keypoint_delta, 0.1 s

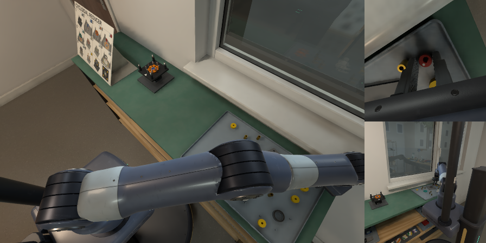R 425 672 137, 15 99 9, 51 0 -86, 25. Base. Camera 691, -6 86 51, 100 7 0

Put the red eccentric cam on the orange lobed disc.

R499499500514501479488501522 B500500500
